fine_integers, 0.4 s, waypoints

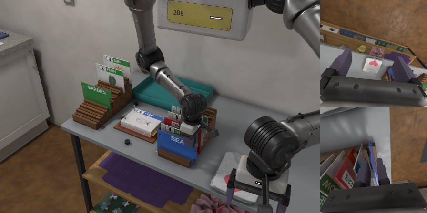R 131 16 136, 4 0 -100, 99 -13 4, 18. L 536 290 387, 0 0 -100, 0 -100 0, 94. Base. Camera 1016 275 943, -75 -33 -57, -40 92 0
13125,1645,13573,23364,20561,397,1813,53590,28957,38677,-31408,0,-7,9400,0,0,0

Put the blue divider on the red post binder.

13063,2140,12274,23570,20744,-38,1813,53579,28940,38666,-31415,0,0,9400,1,-18,3
